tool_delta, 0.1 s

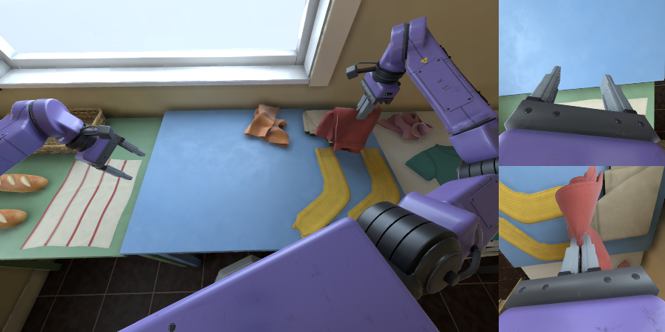R 359 411 463, 0 100 0, -4 0 100, 8. L -353 471 306, 42 91 2, -25 14 -96, 70. Base. Head -24 57. Camera 1433, 0 84 54, 100 0 0

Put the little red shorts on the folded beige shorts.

R491532515499500500496 L500500500 B500500500
